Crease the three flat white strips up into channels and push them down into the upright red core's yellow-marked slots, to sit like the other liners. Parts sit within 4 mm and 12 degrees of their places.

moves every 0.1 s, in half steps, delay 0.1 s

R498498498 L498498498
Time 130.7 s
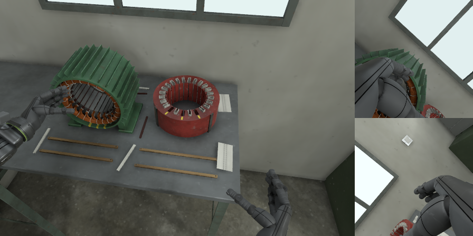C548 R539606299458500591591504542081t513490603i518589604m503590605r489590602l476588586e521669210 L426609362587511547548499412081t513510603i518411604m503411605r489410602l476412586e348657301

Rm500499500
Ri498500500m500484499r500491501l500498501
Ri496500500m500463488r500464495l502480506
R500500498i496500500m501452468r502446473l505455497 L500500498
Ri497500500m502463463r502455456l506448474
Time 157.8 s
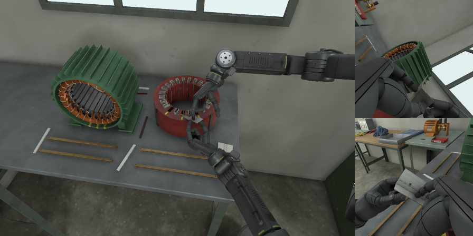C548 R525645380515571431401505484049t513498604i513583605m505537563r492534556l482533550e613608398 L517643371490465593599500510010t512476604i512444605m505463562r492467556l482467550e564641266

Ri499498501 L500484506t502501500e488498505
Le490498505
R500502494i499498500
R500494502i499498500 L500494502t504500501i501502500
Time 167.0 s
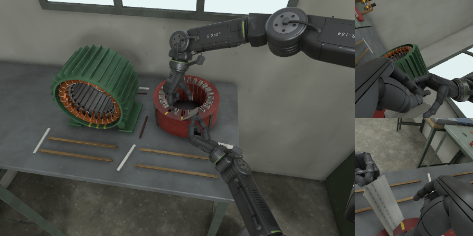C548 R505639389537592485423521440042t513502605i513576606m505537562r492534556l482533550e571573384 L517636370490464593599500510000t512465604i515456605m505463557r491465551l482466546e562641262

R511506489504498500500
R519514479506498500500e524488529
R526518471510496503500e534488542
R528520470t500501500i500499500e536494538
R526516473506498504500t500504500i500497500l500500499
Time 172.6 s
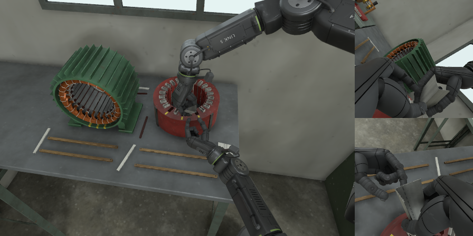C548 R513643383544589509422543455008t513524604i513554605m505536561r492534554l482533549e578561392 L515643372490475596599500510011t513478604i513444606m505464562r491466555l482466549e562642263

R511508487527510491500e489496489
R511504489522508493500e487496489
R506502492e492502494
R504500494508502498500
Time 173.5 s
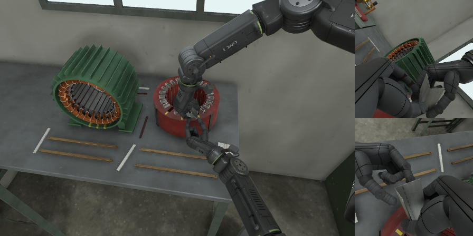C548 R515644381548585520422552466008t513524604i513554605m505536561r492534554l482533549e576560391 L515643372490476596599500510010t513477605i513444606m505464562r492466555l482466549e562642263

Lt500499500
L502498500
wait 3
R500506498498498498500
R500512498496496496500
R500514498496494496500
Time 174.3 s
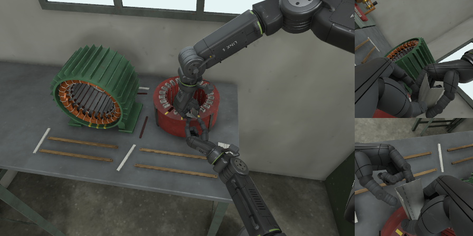C548 R515644382548585520422552466008t513524604i513554605m505536561r492534554l482533549e576560391 L515643372490476596599500510010t513476605i513444606m505464562r492466555l482466549e562642263

R500512500
R502508500
R502506500500500500500i499500500
Ri499500500
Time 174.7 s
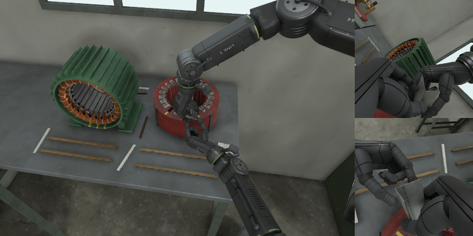C548 R515647382550585519424553463008t513524604i513554605m505536561r492534554l482533549e575563390 L515643372490476596599500510010t513476605i513444606m505464562r492466555l482466549e562642263

Rt500499500i500501500
Ri500501500
Rt500498500i500502500 Li499500499
Rt500497500i500503500 Li499501499
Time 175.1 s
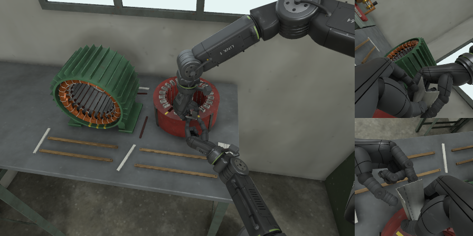C548 R515647382549585519424553463010t513523604i513554605m505536561r492534554l482533549e575563390 L515643372490476596599500510010t513476605i513444606m505464562r492466555l482466549e562642263

R502498498t500494500i500507500
Rt500487500i500512500r500500501 Li500499500
Rt500483500i500516500m500500501
Rt500482500i500518500l500500501
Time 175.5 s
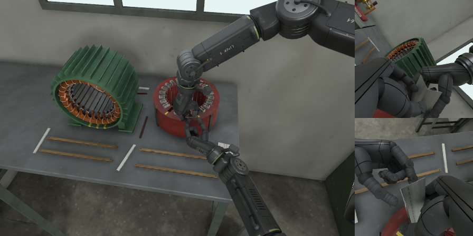C548 R515647382550585519424553463019t513517604i513561605m505536561r492534554l482533549e575563390 L515643372490476596599500510010t513476605i512444605m505464562r492466555l482466549e562642263

Rt500487500i500514500
hold
hold
hold
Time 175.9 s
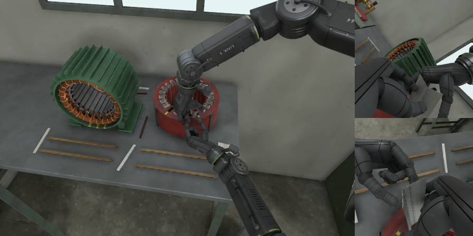C548 R515647382550585519424553463047t513499604i513580605m505536562r492534555l482533550e575563390 L515643372490476596599500510010t513476605i513444605m505464562r492466555l482466549e562642263

hold
R496494502
R492488506
R483482511
R479476515
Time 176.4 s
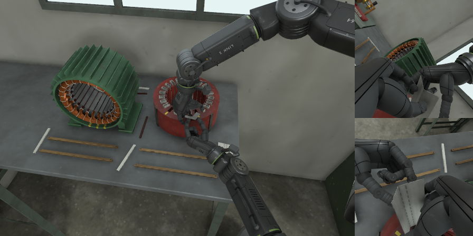C548 R514646382550585519424553463047t513498604i513580605m505536562r492534555l482533550e575563389 L515643372490476596599500510010t513476605i513444605m505464562r492466555l482466549e562642263

R475474517
R475472519498502502500
R489474517488508503500
R503478516476514507500
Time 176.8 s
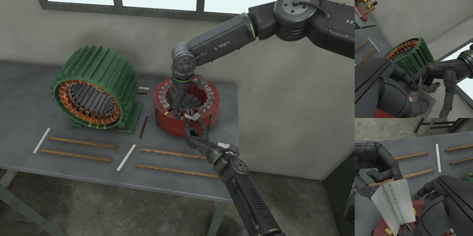C548 R510643385550585519424553463047t513498604i513580605m505536562r492534555l482533550e573564388 L515643372490476596599500510010t513476605i513444605m505464562r492466555l482466549e562642263

R519482513465518508500
R523484513459522508500
R525486511457522508500
R526488509457524510500
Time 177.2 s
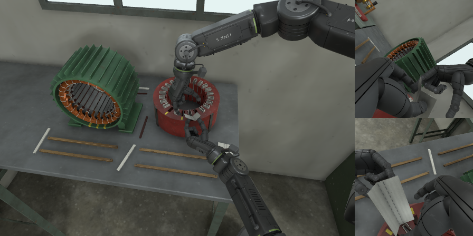C548 R511640387547588500418544462047t513498604i513580605m505536562r492534555l482533550e578565393 L515643372490476596599500510010t513476605i513444605m505464562r492466555l482466549e562642263

R526492505457524510500
R526492505459524510500
R528496504457522508500
R528496502457522508500
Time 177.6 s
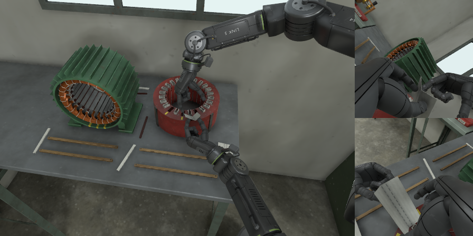C548 R515638388541587473412531465047t513498604i513580605m505536562r492534555l482533550e586570399 L515643372490476597599500510010t513476605i513444605m505464562r492466555l482466549e562642263

R528500500457522508500
R526500497459524510500
R526502495459524510500
R526504493459522510500
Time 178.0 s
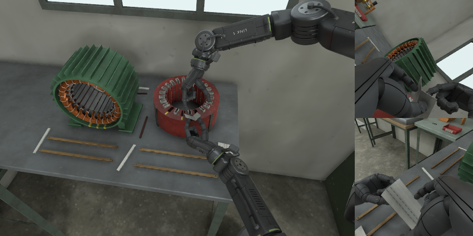C548 R519638387532580449406519470047t513498604i513580605m505536562r492534555l482533550e594575403 L515643372490476597599500510010t513476605i513444605m505464562r492466555l482466549e562642263

R528506494457522508500
R527506491459522508500
R520504493472516506500
hold
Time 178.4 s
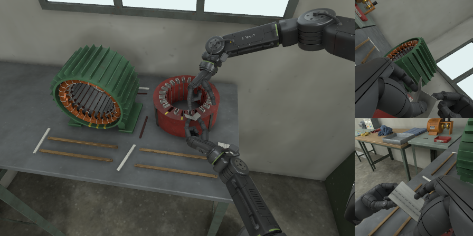C548 R523638386521566428402508479047t513498604i513580605m505536562r492534555l482533550e603582406 L515643372490476597599500510010t513476605i513444605m505464562r492466555l482466549e562642263

R504500496494504502500
hold
hold
hold
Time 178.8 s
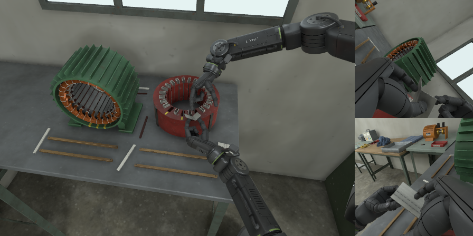C548 R524639386516562423402505483047t513498604i513580605m505536562r492534555l482533550e606585406 L515643372490476597599500510010t513476605i513444605m505464562r492466555l482466549e562642263

hold
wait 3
R499510488
R497518482
R497524476
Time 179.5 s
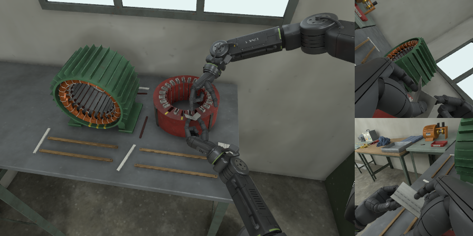C548 R524639385516561423402505483047t513498604i513580605m505536562r492534555l482533550e605585406 L515643372490476597599500510010t513476605i513444605m505464562r492466555l482466549e562642263

R499520478
R501516482
R503512486
R503508490 L500496498
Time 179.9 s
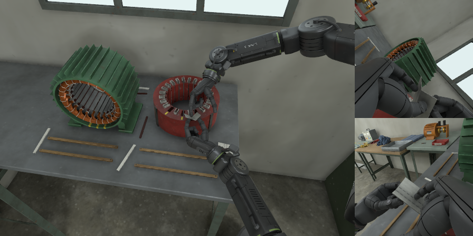C548 R523643382516561423402505483047t513498604i513580605m505536562r492534555l482533550e605587405 L515643372490476597599500510010t513476605i513444605m505464562r492466555l482466549e562642263

R502504492 L500494500
R502502494 L498492504i500501501
L498490506e488494507
R504502496 L498490506i500502500e484494507
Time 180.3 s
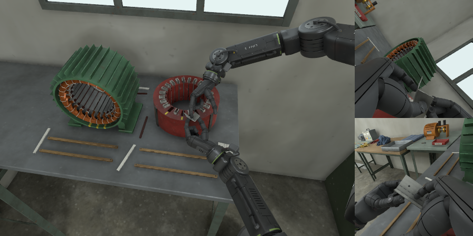C548 R524644382516562423402505483048t513498604i513580605m505536562r492534555l482533550e605587405 L515642373490476597599500510011t513476605i512443606m505464562r492466555l482466549e562642263

L498490506e482496507
L498490506i500503499
R502500494 L498490506
Ri499500500 L500490506
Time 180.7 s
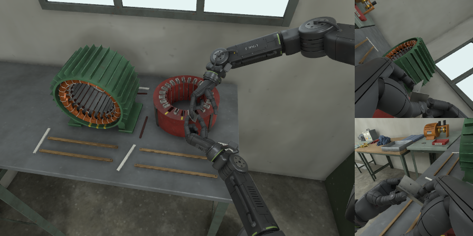C548 R524644381516562423402505483048t513498604i513580605m505536562r492534555l482533550e606587405 L515641374490476596599500510010t512477605i512444606m505464562r492466555l482466549e560641264

L500490504
Ri499501500 L500492502
hold
Li500502499
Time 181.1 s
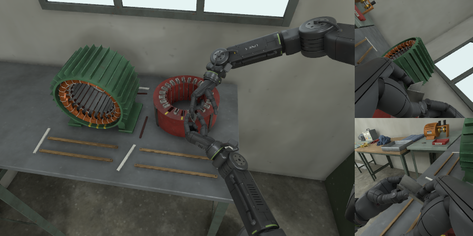C548 R524644381516562423402505483048t513498604i513580605m505536562r492534555l482533550e606587405 L515640375490476597599500510010t512477605i512444605m505464562r492466555l482466549e560641265

Li501502499
hold
Li501502500
Lt500499499i500502500
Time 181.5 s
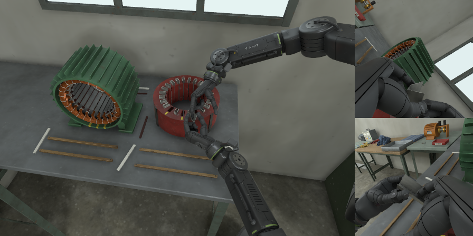C548 R524644381516562423402505483047t513498604i513580606m505536562r492534555l482533550e606587405 L514640375490476597599500510010t512477605i513445605m505464562r492466555l482466549e560641265

hold
R502500496 Lt501495499l501501501
Ri499501499 Lt501490498i501506498m500500498r500500498l501501499
R504500496 Lt501489498i501507498m500500497l501500498
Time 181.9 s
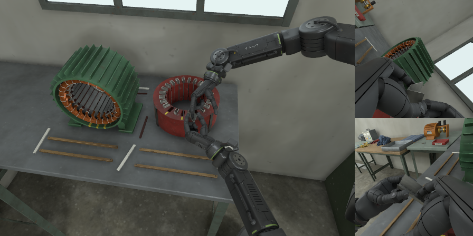C548 R524644381516562423402505483048t513498604i513581606m505536562r492534555l482533550e606587405 L514640375490476597599500510010t512476604i513445605m505464562r492466555l482467550e560641265

Lt501491498i501507498r500500497
R504500498 Lt500495499m500500497l501500498
Lt500498500i500502500r500500498l500500498
Ri500498501 L500500496t500499500m500500497r500500498
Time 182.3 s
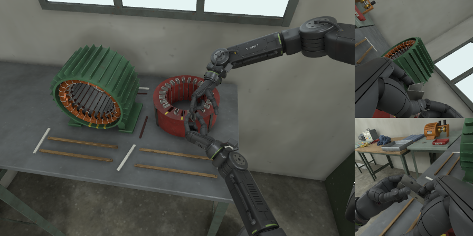C548 R525644381516562423402505483049t513498604i512583605m505536562r492534555l482533550e606587405 L514640375490476596599500510005t513473604i513447604m505463559r492466553l483467547e560641265

L500502494t500498499i500501500r500499498
Ri500497501 L500504492t500495499i500503499m500500499
L500504492
Ri499496500 L500504492
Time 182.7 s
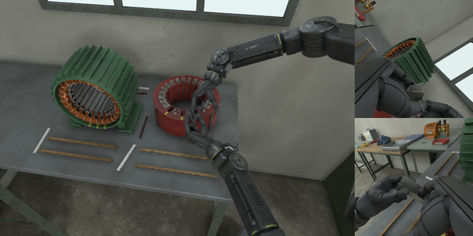C548 R525644381516561423402505483048t513498605i513582605m505536562r492534555l482533550e606587405 L515640375490476596599500510006t513474604i513448605m505463556r492466551l482467546e560641265

Lm500500501
L502502494
Ri500497501
Ri500497501
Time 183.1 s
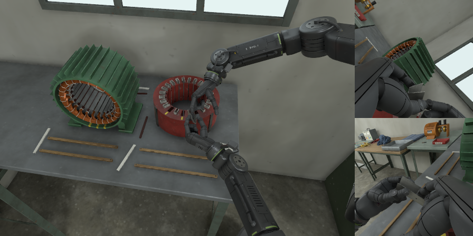C548 R525644381517561423402505483048t513498605i512581605m505536562r492534555l482533550e606587405 L515641374490476596599500510005t513473604i513448604m505463557r492466551l482467546e560641264

hold
hold
Lt499497499
Ri501497501 Lt500499500i500501500
Lt500501500i500499500
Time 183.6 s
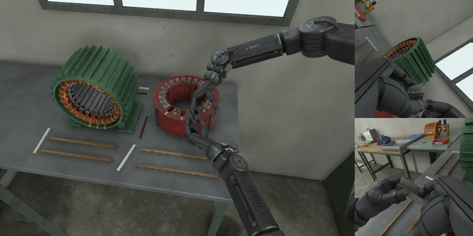C548 R525644381516561423402505483048t513498605i512581605m505536562r492534555l482533550e606587405 L515641374490476596599500510005t513473604i513448604m505463557r492466551l482467546e560641264

hold
Lt500499500
Ri500498500 Li500501500
R500496498
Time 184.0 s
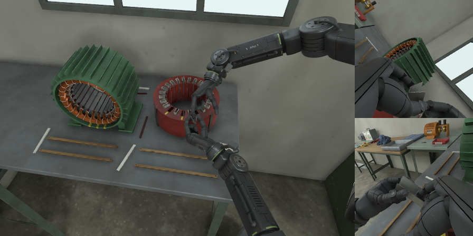C548 R525644381516561423402505483047t513498605i513579606m505536562r492534555l482533550e606587405 L515641374490476597599500510008t513476605i513447604m505463557r492466551l482467546e560641264

R500492502
R499484510i500500499 Lt499497499
R497472520 Li500502499
R496462528i500502500 Lt499496499i500501500m500500505r500501505l500501504
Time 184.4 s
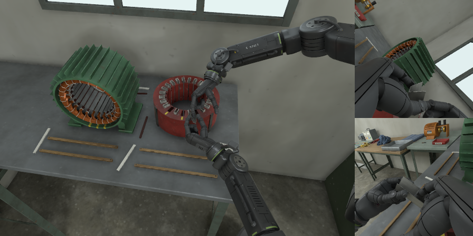C548 R525643382516562423402505483046t513498605i513578606m505536562r492534555l482533550e606587406 L515641374490476597599500510008t513475605i513446605m505463557r492466551l482467546e560641264

R496456534 Lt500493498i500504499m500500504r500500503l500500503
R498454538t500503500i500496500 Lt501493498i501505499m500500501r500499500l500500501
R504464540494504504500t500505500i500496500 Lm500500497r500500498l501499498
R511474545486510507500i500496500 Lr500500498
